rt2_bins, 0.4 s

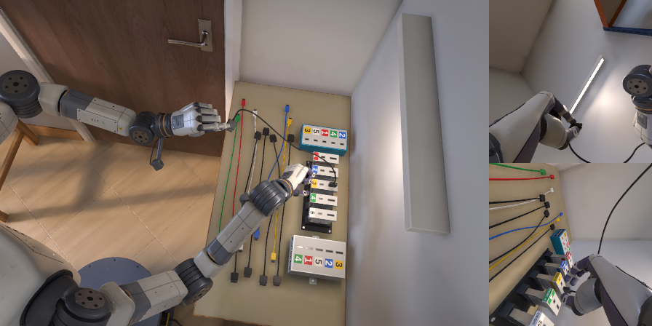R 653 -483 958, 27 -63 -73, 92 39 1, 21, tips 15 29 124, 24 65 125, 6 65 125, -10 40 66, -21 39 59. L 611 -229 1158, 62 -74 -25, 10 39 -92, 0, tips 16 -35 124, 17 -53 126, 7 -45 63, -10 -43 56, -22 -42 51. Base. Camera 207 -480 2000, 37 17 -91, 50 -86 4

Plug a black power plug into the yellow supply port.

0 110 171 170 132 125 148 173 128 124 128 128 132 128 128 132 128 128 128 128 128 128 128 139 137 117 161 52 142 255 128 128 128 128 128 128 128 128 128 128 128 128 128 128 128 128 128 128
